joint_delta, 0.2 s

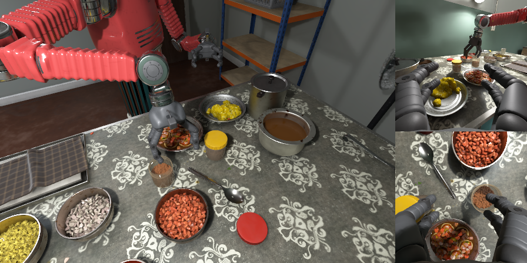R joints 80 83 -89 111 -110 75 -11, 447 -510 108, 21 -17 -96, -75 -67 -4, 91, tips 19 -54 146, 18 54 146, -18 54 146, -18 -54 147. L joints 10 22 -34 120 -100 37 -140, 405 -74 177, 29 -96 0, -96 -29 0, 84, tips 18 50 146, 18 -50 147, -18 -50 146, -18 50 147. Torso joints 490. Camera 645 -842 545, -26 67 -70, 94 33 -4

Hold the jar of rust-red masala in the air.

R480572490548446449429501t500500500i500500500m500500500r500501500 L500500500500500500501500t500500500i500500500m500500500r500500500
